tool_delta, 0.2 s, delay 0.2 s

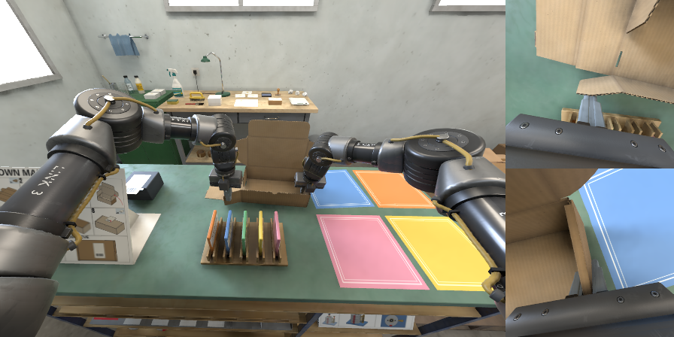R 229 538 530, 4 94 33, 100 -1 -10, 9. L -94 495 452, 0 100 -2, 99 0 -11, 0. Base. Head 6 38. Camera 560, 0 61 79, 100 0 0

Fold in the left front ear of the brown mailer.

R497502513499502499491 L560487502500512500501
